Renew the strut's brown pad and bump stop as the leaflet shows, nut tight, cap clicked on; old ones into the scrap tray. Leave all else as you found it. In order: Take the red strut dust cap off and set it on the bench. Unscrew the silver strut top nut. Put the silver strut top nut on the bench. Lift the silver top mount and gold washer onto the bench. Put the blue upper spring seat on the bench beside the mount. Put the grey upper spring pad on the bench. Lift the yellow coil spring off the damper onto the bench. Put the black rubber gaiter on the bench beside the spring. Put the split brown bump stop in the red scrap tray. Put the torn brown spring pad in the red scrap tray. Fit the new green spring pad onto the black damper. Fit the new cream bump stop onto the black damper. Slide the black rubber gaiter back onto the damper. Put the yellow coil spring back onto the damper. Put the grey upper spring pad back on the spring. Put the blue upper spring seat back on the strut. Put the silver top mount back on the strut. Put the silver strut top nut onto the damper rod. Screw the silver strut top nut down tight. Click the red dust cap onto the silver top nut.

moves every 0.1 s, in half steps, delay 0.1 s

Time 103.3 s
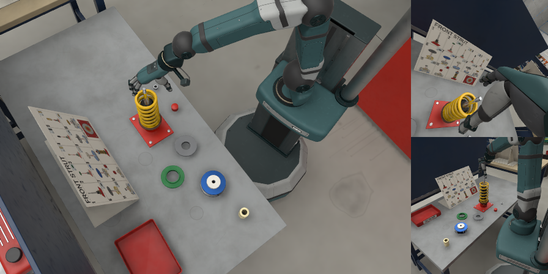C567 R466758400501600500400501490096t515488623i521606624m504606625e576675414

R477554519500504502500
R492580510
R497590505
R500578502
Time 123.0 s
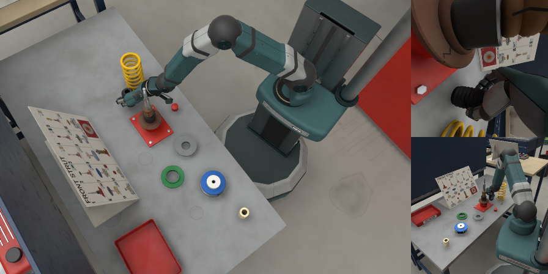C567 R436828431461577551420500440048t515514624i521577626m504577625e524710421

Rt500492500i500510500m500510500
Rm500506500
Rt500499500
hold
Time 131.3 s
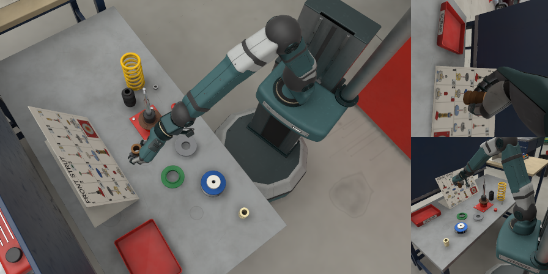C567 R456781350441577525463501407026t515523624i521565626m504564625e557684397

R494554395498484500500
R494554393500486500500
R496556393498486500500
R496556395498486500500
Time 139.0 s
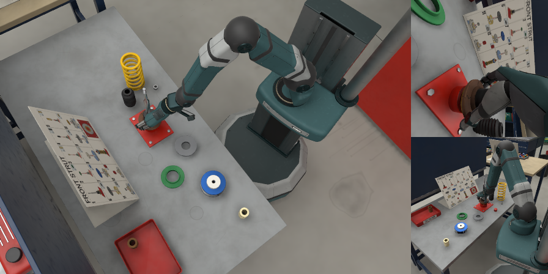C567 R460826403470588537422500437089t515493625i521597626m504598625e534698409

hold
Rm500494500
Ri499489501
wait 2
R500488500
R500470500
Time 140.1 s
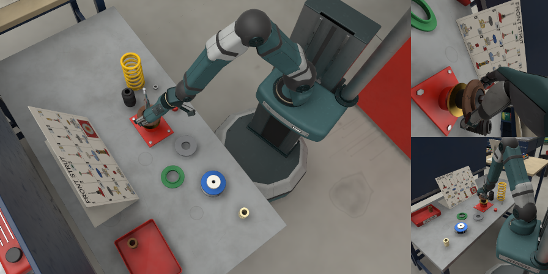C567 R460814403470588537422499437087t515495625i521596625m504597625e541692410

R500406500
R500406500
R500406502
R500406502
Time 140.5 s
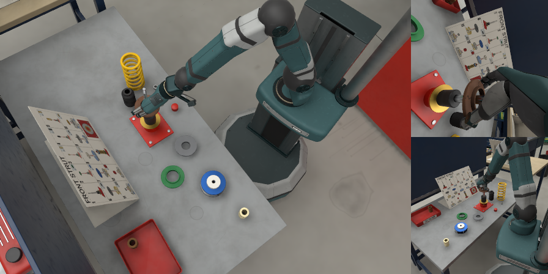C567 R460794403471588537422500437087t515495625i521596625m504597625e555683412

R500406502
R500406500
R500406500
R498406500
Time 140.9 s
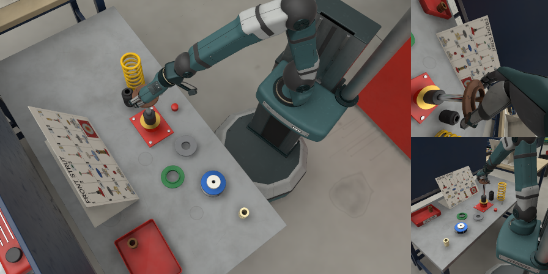C567 R461775403471588537422500437087t515495625i521596625m504597625e568678413

R499410496
R500416490500498500500
R501440473500494500500
R501472453500490500500
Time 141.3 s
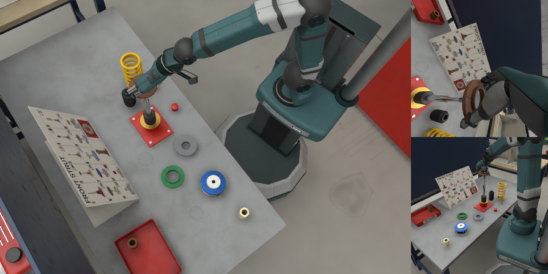C567 R461757402470588536423500437087t515495625i521596625m504597625e577675414

R503508428500484500500
R505536411500482500500
R508550401500480500500
R507554397500480500500
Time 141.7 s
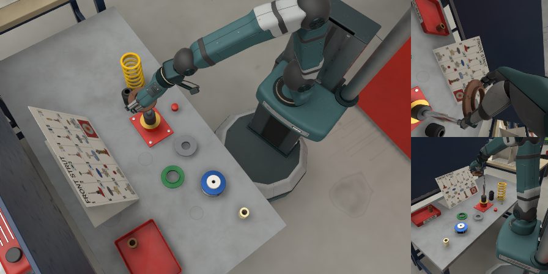C567 R461760387467588533430500428087t515495625i521596625m504597625e576675412

R506554395500480500500
R508554393498480500500
R508554393498480500500
R508554395500480500500
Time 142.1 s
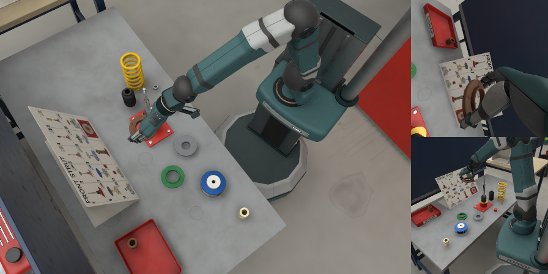C567 R462771366462588528441500419087t515495625i521596625m504597625e568678406

R510554394500480500500
R510554392498482500500
R508554393498482500500
R508554393498482502500
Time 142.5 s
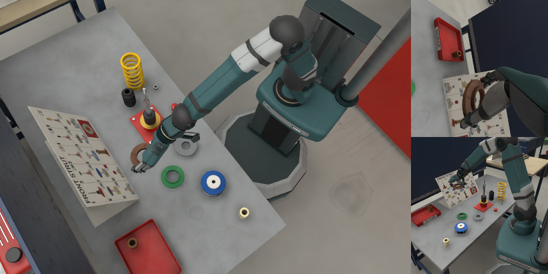C567 R463782345459588523452501412087t515495625i521596625m504597625e560683398

R508554395498482500500
R509554397498484500500t499516502m501495501
R508554395498484500500
R508554395498484500500
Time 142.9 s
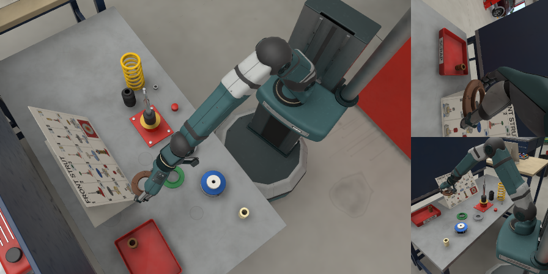C567 R464793324457588518463500407087t515495625i521596625m504597625e552691386

R510554394498486500500
R510554394498486500500
R508554395500486500500
R507554397500486502500
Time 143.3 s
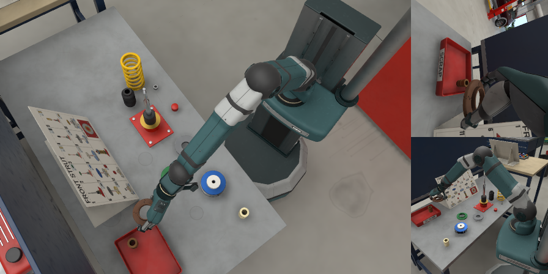C567 R465804303455588513472500404087t514495625i521596625m504597626e547702374

R509554397498488502500
R509552397498488500500
R508554401498490500500
R507556407498490500500t501516502i498489501
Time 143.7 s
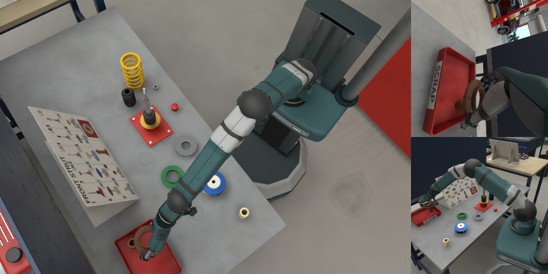C567 R466815282454589510481501402087t514495625i521596625m504597626e543717362

R507566431498492502500
R504576458
R503574481
R501562494
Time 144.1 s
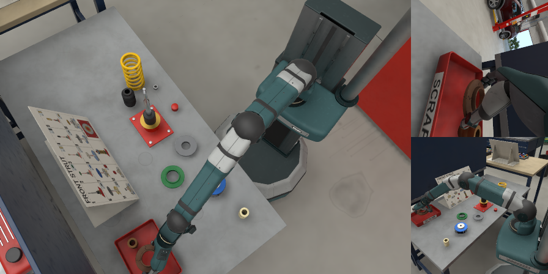C567 R467829270454588507486500401087t515495625i520596625m504597626e541734354

R502546498
R502538500
R500524500500500500500
R500510500
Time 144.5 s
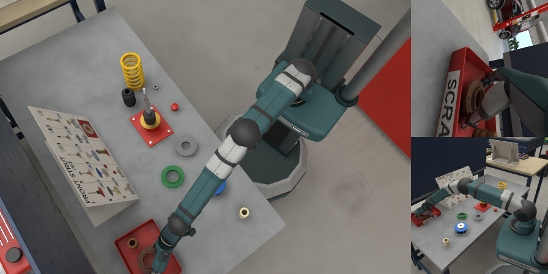C567 R467838270454588507486500401087t515495625i520596625m504597626e540742352

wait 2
Rt501515502i500491501m501495500
Rt500506501i500496501m500498500
Rt500499500i500501500m500501500
Rt500498500i500503500m500503500
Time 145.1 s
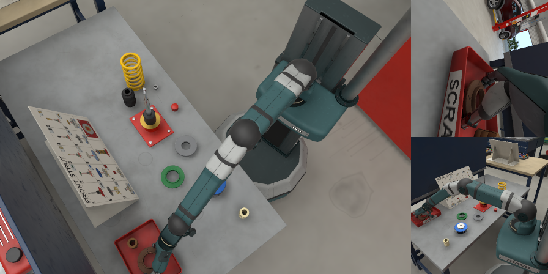C567 R467838270454588506485500401087t515494625i520596625m504597626e540743352

Rt500496499i500504500m500505500
Rt500495499i501509499m500508500
Rt500496499i502509498
Ri502506498
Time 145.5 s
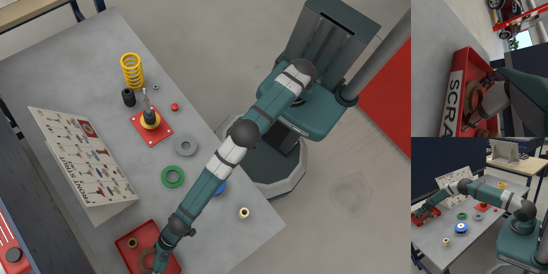C567 R467839270454588507486500401096t515490624i519602625m504603626e540743352

Ri501501500
R500488500
R500472500i500498501
R501446506498502498500
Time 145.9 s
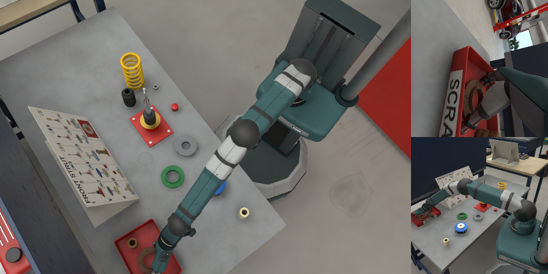C567 R467838270454588507486500401096t515488623i521607624m504606626e540743352

R503426514495506497500
R505430526493514493500
R507452537488520488500
R509476547483524487500
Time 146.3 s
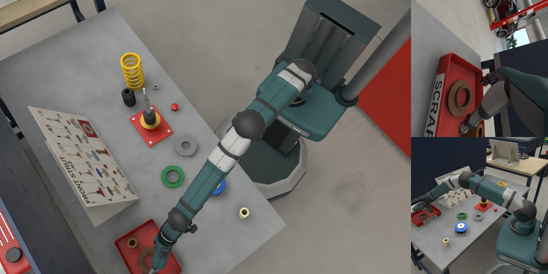C567 R468826272456590506481497402096t515488623i521606624m504606626e542731355

R510492551483528485500
R510500553481528483500
R509504555481528483500
R511504555481528485500
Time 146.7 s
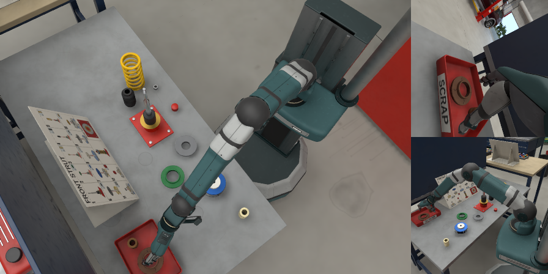C567 R470823282466594501462488408096t515488623i521605624m504606626e542721360

R509504555481528485500
R509504555481528485500
R511504555479528486500
R511504557479528486500
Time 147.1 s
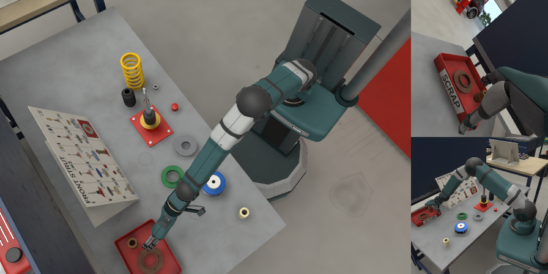C567 R473824293475597493443480420096t515488623i521605624m504606626e543714365

R511504555479528486500
R511504555479528484500
R511506555479528486500
R511504555479528486500
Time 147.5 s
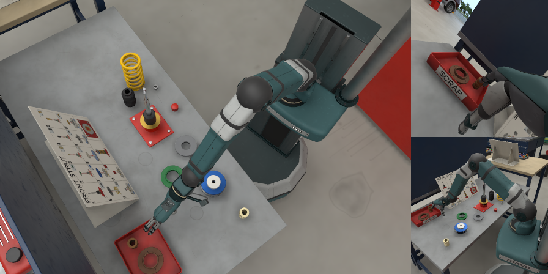C567 R476824304483597482426475437096t515488623i521605624m504606626e542710369

R511504555479526486500
R511506557479528486500
R511506555477526488500
R511506555477526488500
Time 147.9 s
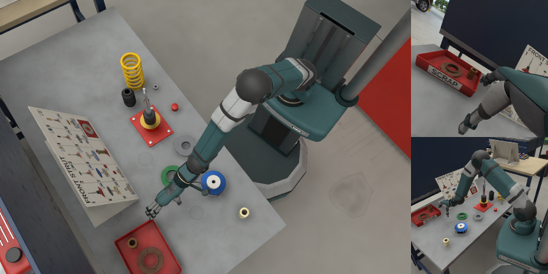C567 R478825314488595470413475457096t515488623i521605624m504606626e542707374

R512506555477526486500
R512506555477528486500
R512506555477526488500
R512506555475526488500
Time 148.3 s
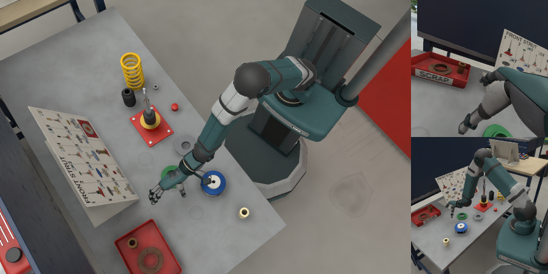C567 R481826325489589456405478479096t515488623i521605624m504606626e540705377

R512506555475526488500
R512506555475526488500
R512506555475526488500
R512506555476526490500
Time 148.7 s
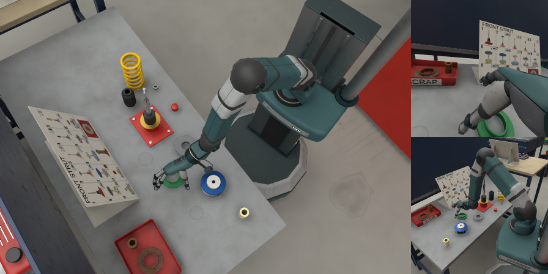C567 R484827336487581443401484501096t515488623i521605624m504606626e538705380

R512506555476526490500
R514508552476526490500
R514508550476524490500
R512506541480520494500
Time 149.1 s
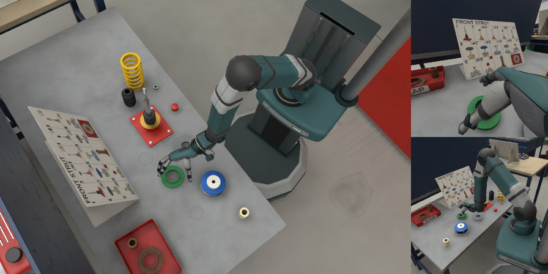C567 R487828346481571433402493521096t515488623i521605624m504606626e535707383

R508504529485514495500
R503502516491508498500
hold
hold
